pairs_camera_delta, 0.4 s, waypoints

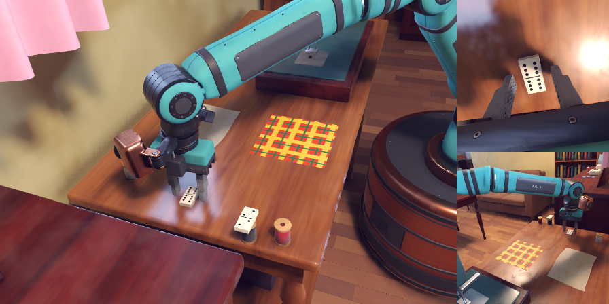R -78 79 832, 6 79 61, 94 15 -29, 48. Camera 587, -6 -79 -61

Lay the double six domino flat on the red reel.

position x=+0 y=+4 z=+3 rotation rx=+0.0 ry=+0.0 rz=+0.1
